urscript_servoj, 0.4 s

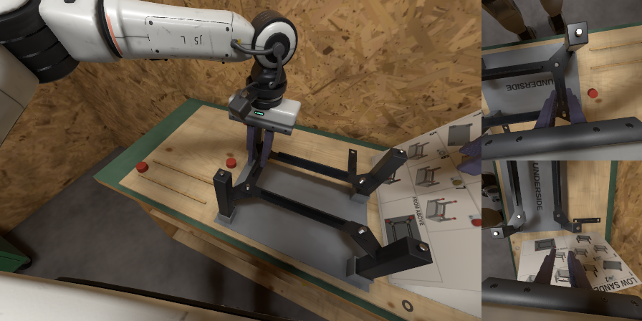R joints 134 68 -105 117 -76 102 -17, 396 -336 291, 20 -8 -98, 88 -43 21, 28. L joints 107 14 -100 90 -73 84 -122, 447 15 171, 1 0 -100, 26 97 0, 22. Torso joints 354. Base. Head 9 49. Camera 147 12 505, 65 10 -75, 15 -99 0
servoj([2.3403, 1.1951, -1.8288, 2.0380, -1.3186, 1.7846, -0.2934]) # right
rq_move(198) # right
servoj([1.8758, 0.2415, -1.7483, 1.5639, -1.2782, 1.4741, -2.1246]) # left
rq_move(211) # left
set_torso([0.354])
set_base([0.000, 0.000, 0.0000])
set_head([0.1554, 0.8527])

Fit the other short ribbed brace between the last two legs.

servoj([2.1752, 0.9493, -1.9279, 1.6375, -1.3350, 1.6293, 0.0632]) # right
servoj([2.0226, 0.5526, -1.7763, 1.8662, -1.2604, 1.4955, -1.7871]) # left
set_base([0.000, 0.000, -0.0001])
